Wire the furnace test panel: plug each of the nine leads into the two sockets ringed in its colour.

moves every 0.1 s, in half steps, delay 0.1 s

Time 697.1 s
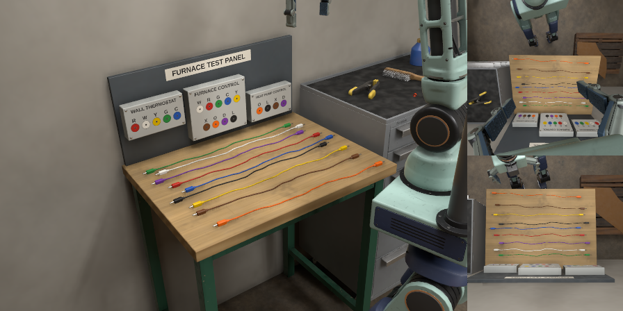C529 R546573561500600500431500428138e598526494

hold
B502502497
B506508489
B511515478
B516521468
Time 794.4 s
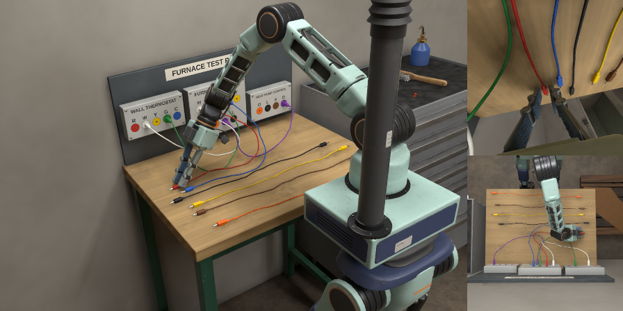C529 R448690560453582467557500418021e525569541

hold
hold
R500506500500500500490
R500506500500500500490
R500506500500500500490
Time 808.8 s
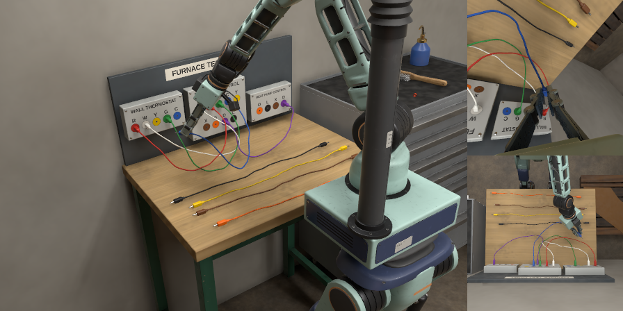C529 R457648569447582521463500407011e542535505

R501498552500538500500
R500506554500538500500
R499510556500536500500
R499512556500536500500
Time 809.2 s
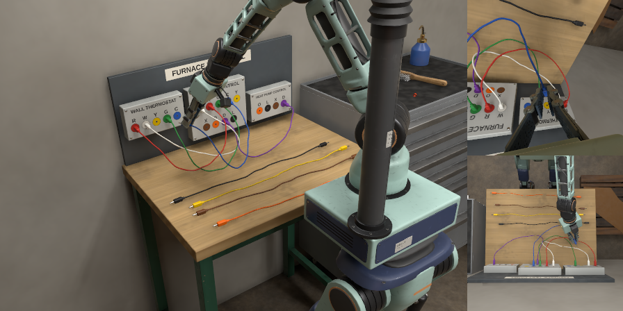C529 R458648581455582535438500421011e533538501

R496518554502538501500
R490528548503536499500
R482530545501532498500
R477518542500526500500e431556482
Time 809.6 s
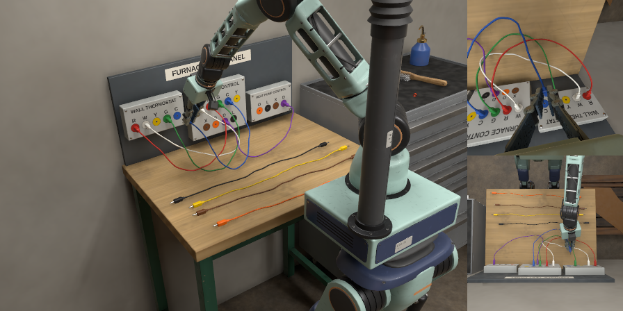C529 R456652592466582546420500440011e517549497

R483508532502516501500e453540488
R493502512502506501500
hold
hold
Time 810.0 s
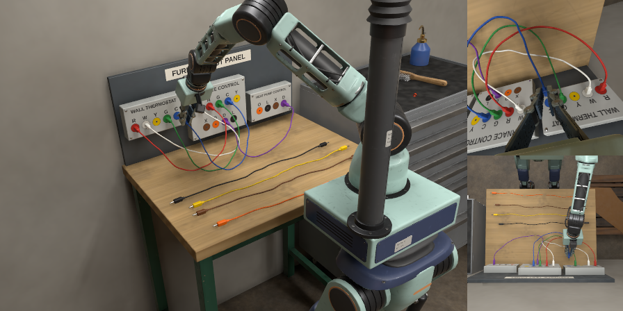C529 R453654598471582549414500449011e511554495

hold
R496500511
R489500522
R487502525
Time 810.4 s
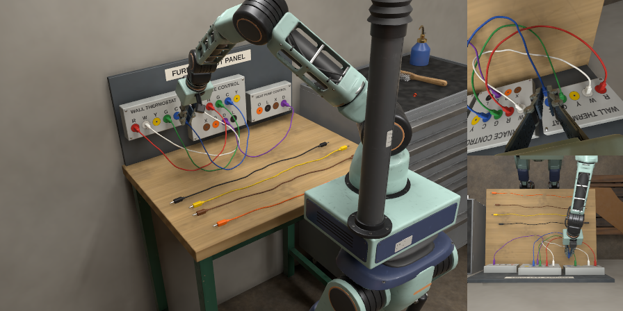C529 R453654599471582549414500449011e510555497

R487502522
R489498519
R490500513
R492500509
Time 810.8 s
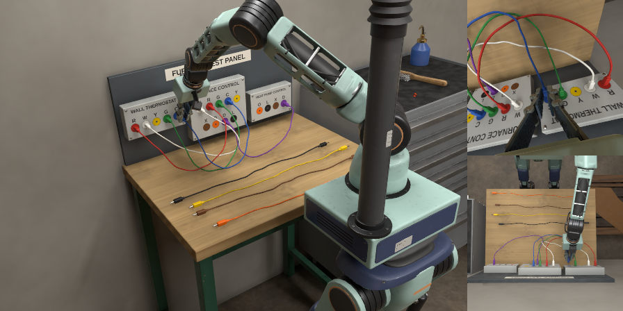C529 R450654604471582549414500449011e508558500

R494498510
hold
hold
hold
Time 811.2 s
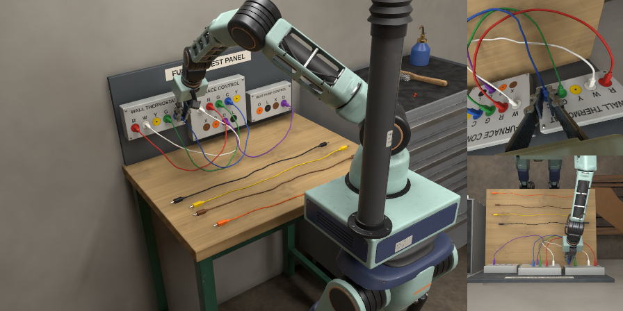C529 R449654605471582549414500449011e508559501

R495500509502500501500
R491500515
R488500521503500502500
R487500522
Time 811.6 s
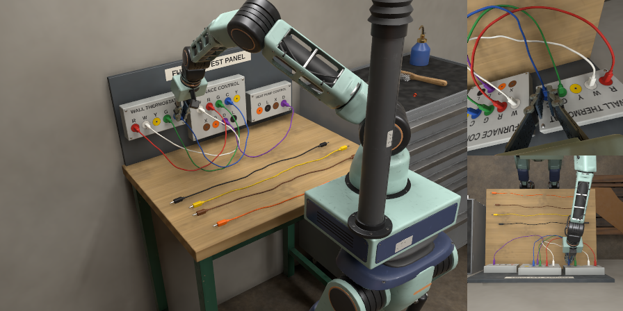C529 R448654607471582549414500449011e507560502

R488500521
R490500517
hold
hold
R496500507
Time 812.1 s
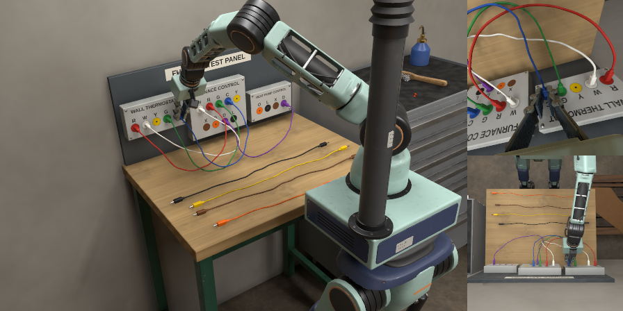C529 R448654607471582549414500449011e507561503

R501500498502500501500
R502500497500500500500
hold
hold
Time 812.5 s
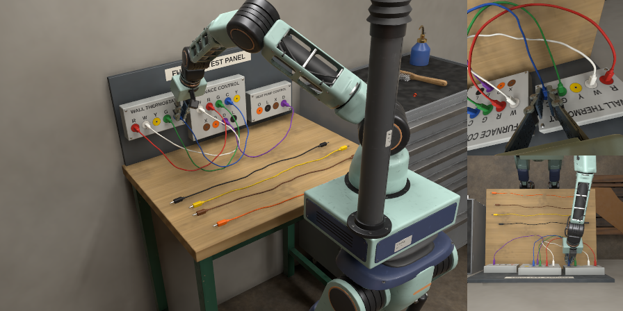C529 R448654607471582549414500449011e507560502

R502500497500500500510
hold
hold
hold
R505490491
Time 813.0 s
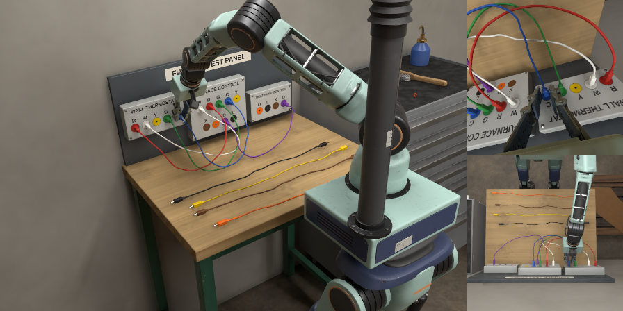C529 R448654607470582550414500449021e507560502

R512470477
R517458459500492500500
R516464446500480500500
R511484443498470499500
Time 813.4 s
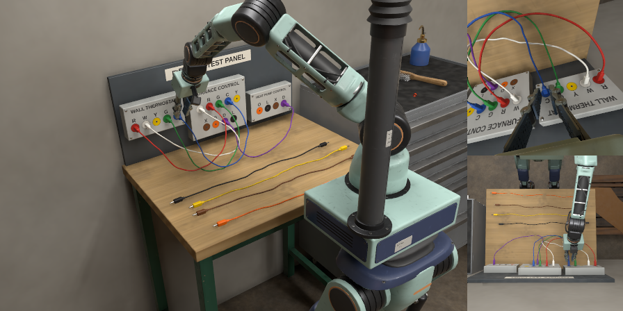C529 R451647600468581548417500445021e515550497

R505504445498466499500
R502518445498464499500
R500520449500464500500e547476530
R498520450500464500500
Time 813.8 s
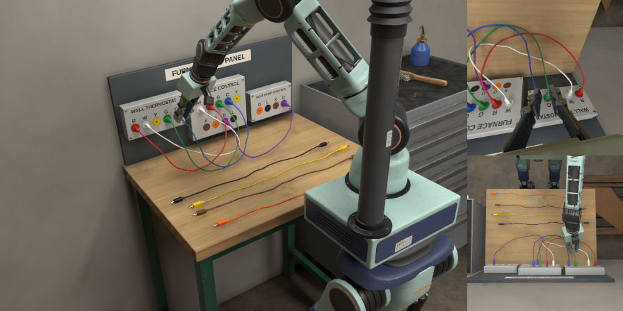C529 R452649588457582538433500425021e527542503

R499522451498464499500
R499522455498464499500
R499524455500462500500
R497522454499462502500
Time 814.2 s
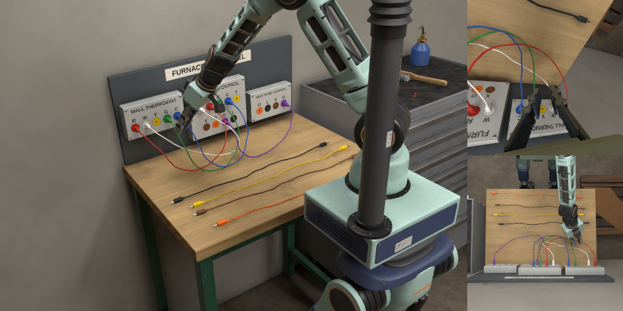C529 R451654577449582526456501410021e535540511

R499522455499464502500
R499524455498464499500
R498524457498464499500
R498524457500464500500
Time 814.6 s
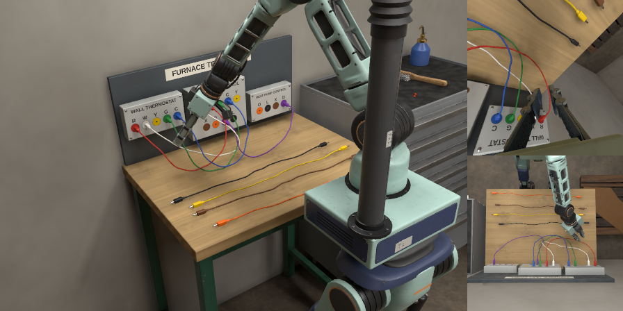C529 R451659567444582510482500402021e539541518

R501526456500464500500
R501526456500464500500
R501528456500464500500
R499530455500466500500
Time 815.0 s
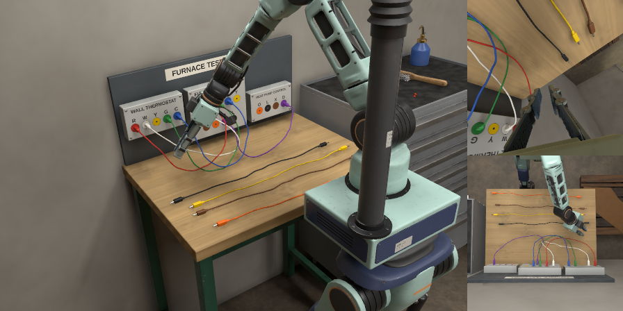C529 R451664557443582495510501400021e539544524

R499532455498466499500
R500536453498464499500
R502540454500464500500e479526523
R501540459500470500500e480526518
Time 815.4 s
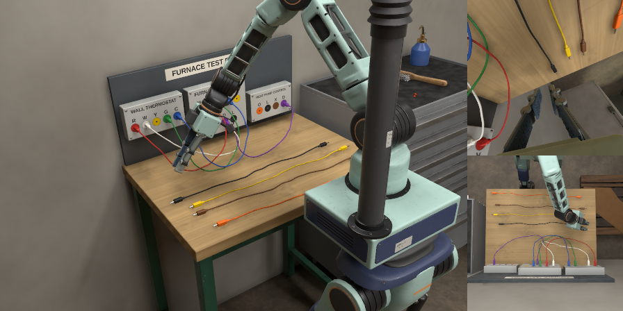C529 R451672547447582480536500407021e536550529

R501538463499476502500e483526518
R501528475500484500500e487518513
Re494508506
hold
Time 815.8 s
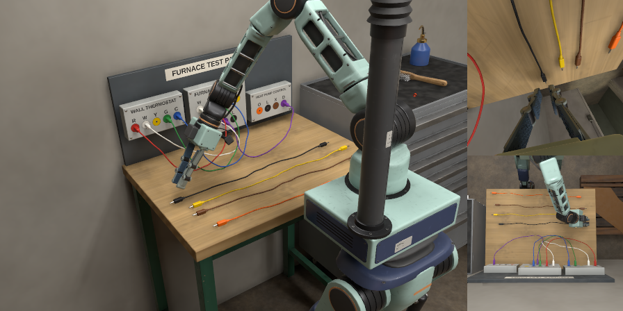C529 R451679541451582471550500414021e533553532

hold
hold
R502518501
R502538501500498500500
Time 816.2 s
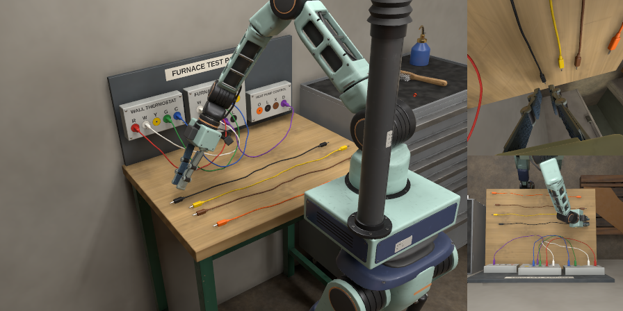C529 R451680541451582472550500413021e533554533

R502546501
R499542502
R500532500
R500524500
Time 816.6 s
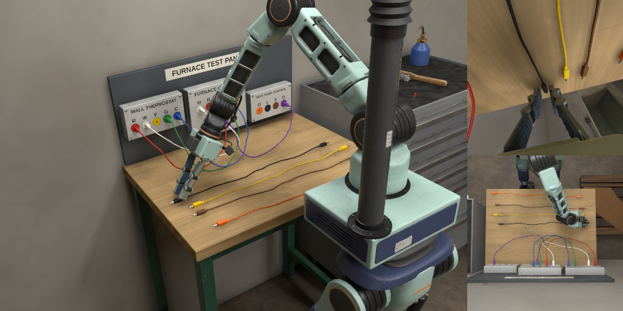C529 R451689541451582471551500414021e531560538

R500514500
R500506500500500500500
hold
hold
R500506500500500500490
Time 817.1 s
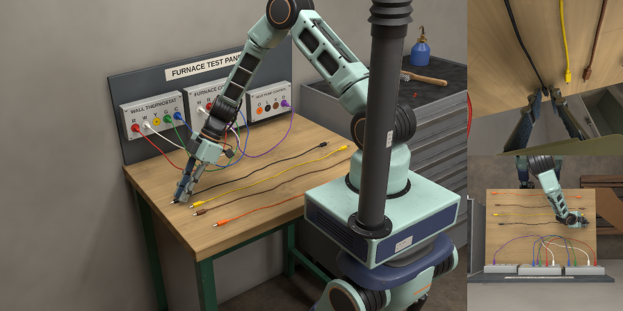C529 R451690541451582471551500414021e531561539

R500506500500500500490
R500506500500500500490
R499506502500500500487
hold
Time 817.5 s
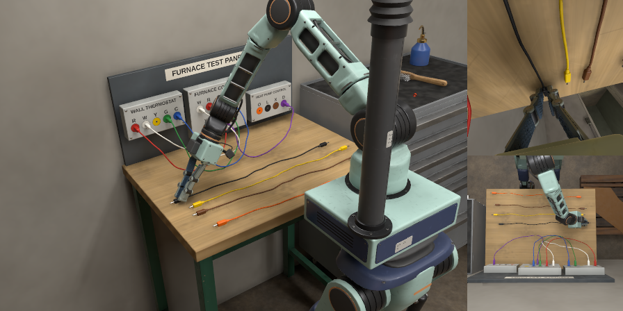C529 R451690541450582470551500414012e531562539

hold
hold
hold
R502490501501502498500
R506460501501506498500
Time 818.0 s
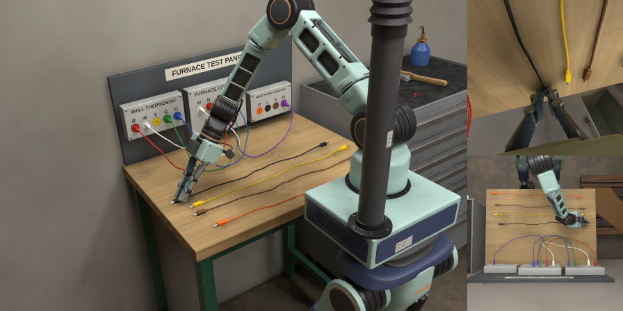C529 R451690541450582470551500414011e532561539

R515424502500514500500e527438455
R524404507500526500500e541422439
R527396514500534500500e552418429
R529400517498536499500
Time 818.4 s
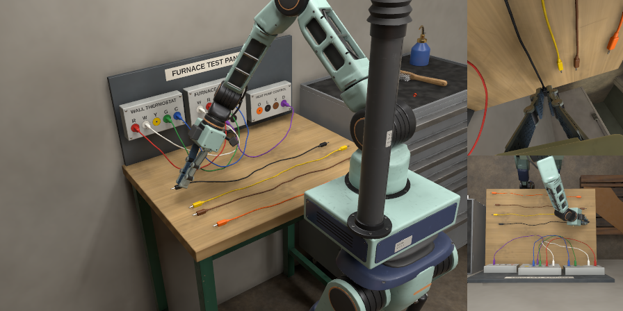C529 R455673542447582479538501407011e540545526

R533408527498538499500
R538424541498536499500
R542438555500536500500
R544454566500538500500
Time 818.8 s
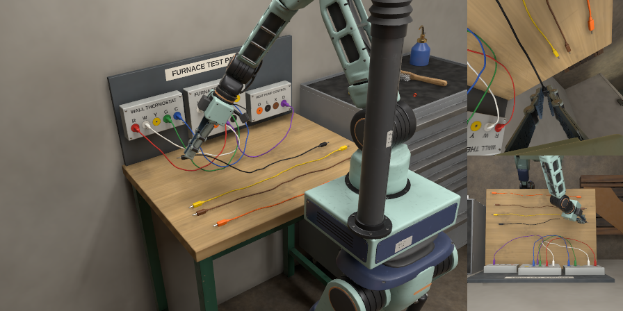C529 R463654550443582494510500400011e551534512

R546464574500538500500
R545474576500536500500
R544482578501538498500
R546486579501540498500
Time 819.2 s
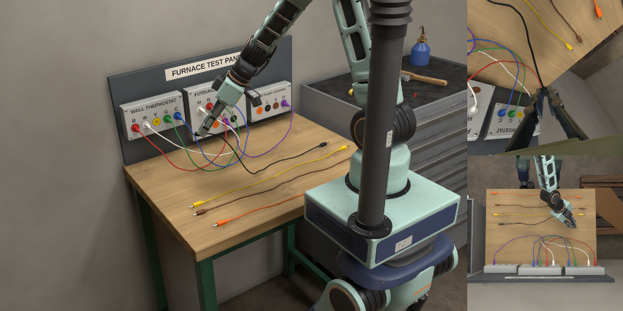C529 R473647566443582511481500402011e556531508

R544490578500538500500
R544494582500538500500
R545496585501538498500
R544498582501538498500
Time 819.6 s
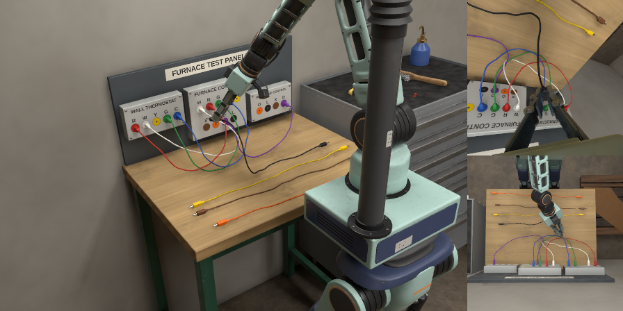C529 R483644584449582526453499412011e556531509

R546500586500538500500
R547502589502538501500
R551506591503538499500
R551510594501538498500
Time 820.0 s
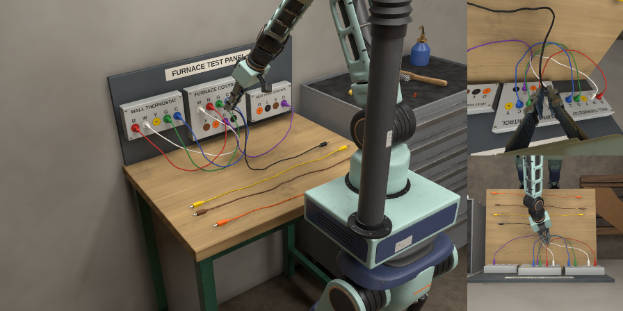C529 R494645603459582540430500429011e552534513

R543524591500534500500e456530534
R533548578500528500500e459536545
R518572560503520499500
R499594537
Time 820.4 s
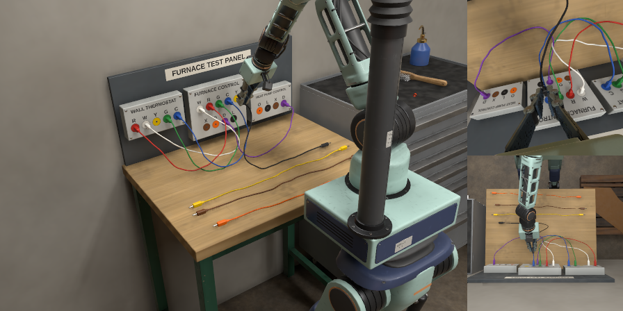C529 R503652621470582548415500447011e544541523

R490598520502502501500
R490582513
R493554508
R496524502
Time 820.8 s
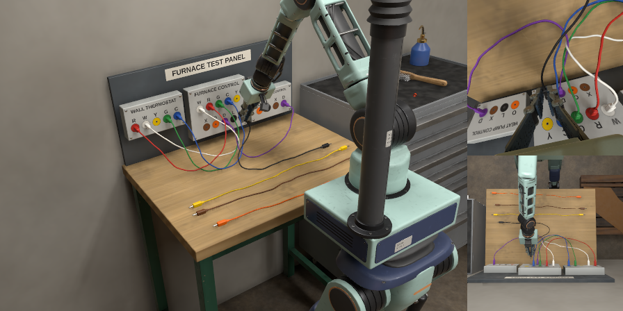C529 R501672626471582550414500449011e547550538

hold
R498500496
hold
hold
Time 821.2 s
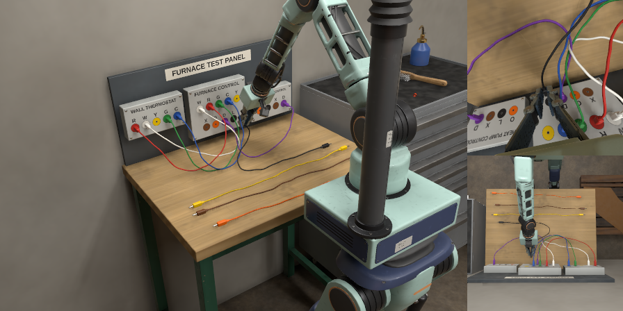C529 R501673626471582550414500449011e548551538

R495502509
R488502521498500499500
R485500526
R484498523
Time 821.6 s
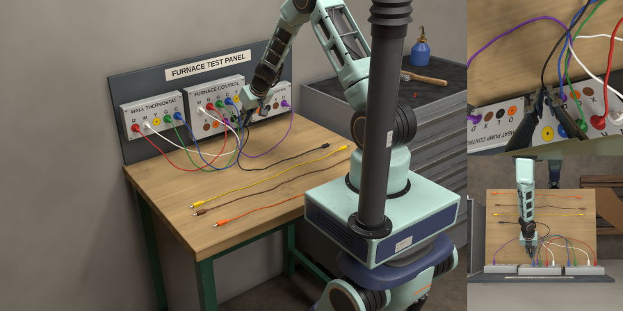C529 R499673629471582549414500449011e543553538

R490498517
R492500514
R493500512
R494500510
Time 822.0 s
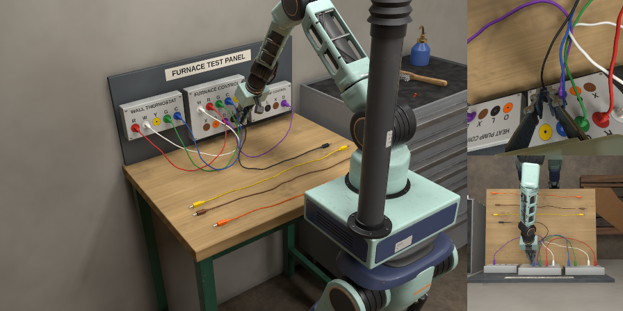C529 R497673633471582549414500449011e539555539

hold
hold
hold
R494500510502500501500
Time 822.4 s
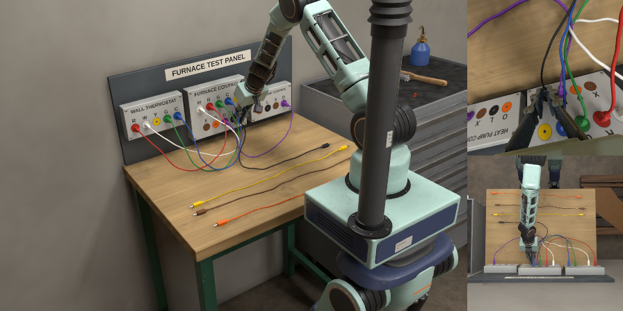C529 R497673633471582549414500449011e539555538

R490500517
R487500522503500502500
R486500524
R486500524
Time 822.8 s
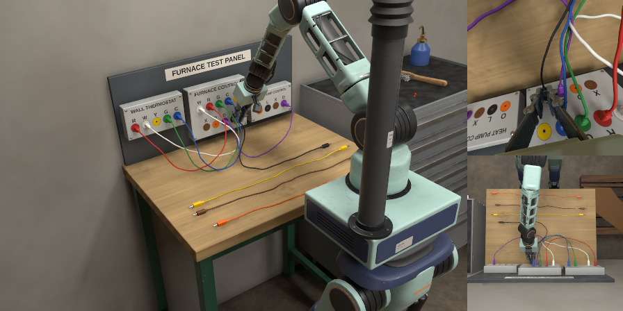C529 R495673635470582549414500449011e538557540

hold
hold
R496500507
R501500498503502499500
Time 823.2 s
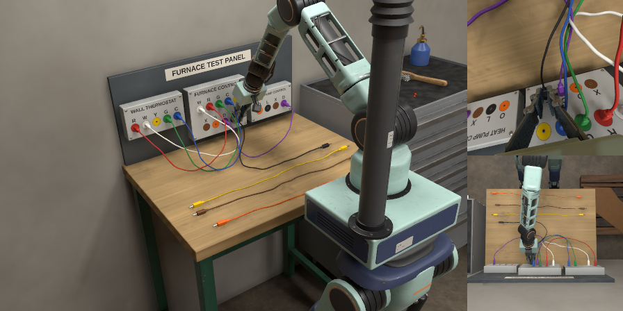C529 R495673635471582549414500449011e538557539

R502500497
R502500497500500500500
hold
hold
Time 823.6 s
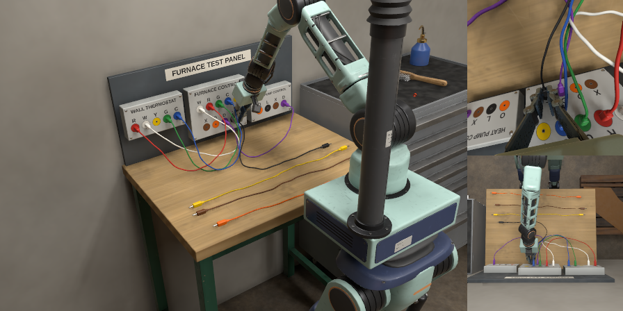C529 R495673635471582549414500449011e538557539

R502500497498502499510
hold
R501500498500500500500
hold
